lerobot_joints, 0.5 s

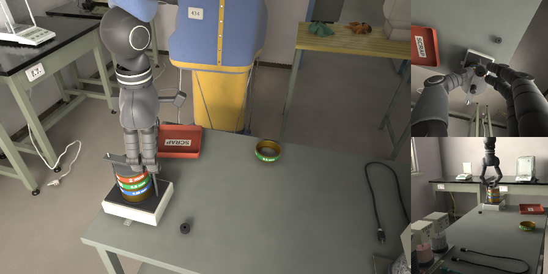R joints 113 7 -109 69 -84 27 137, 896 45 171, 0 0 -100, 97 22 0, 25, tips 0 -24 176, 15 23 178, -15 23 178. Torso joints 458. Base. Camera 1289 267 580, -75 -19 -63, -24 97 -1
{"j1.pos": 112.9, "j2.pos": 7.2, "j3.pos": -108.8, "j4.pos": 68.9, "j5.pos": -83.7, "j6.pos": 26.5, "j7.pos": 136.6, "grip.pos": 16, "thumb_x.pos": 0.0, "thumb_y.pos": -24.0, "thumb_z.pos": 176.2, "index_x.pos": 15.2, "index_y.pos": 23.4, "index_z.pos": 177.7, "middle_x.pos": -15.2, "middle_y.pos": 22.8, "middle_z.pos": 177.5, "t1.pos": 457.7, "forward.pos": 0.0, "left.pos": 0.0, "turn_left.pos": 0.0}

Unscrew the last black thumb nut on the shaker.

{"j1.pos": 115.8, "j2.pos": 6.1, "j3.pos": -114.6, "j4.pos": 70.2, "j5.pos": -78.6, "j6.pos": 31.2, "j7.pos": 163.1, "grip.pos": 7, "thumb_x.pos": 0.0, "thumb_y.pos": -16.6, "thumb_z.pos": 176.2, "index_x.pos": 15.2, "index_y.pos": 16.1, "index_z.pos": 177.7, "middle_x.pos": -15.2, "middle_y.pos": 15.7, "middle_z.pos": 177.6, "t1.pos": 458.1, "forward.pos": 0.1, "left.pos": 0.0, "turn_left.pos": 0.0}
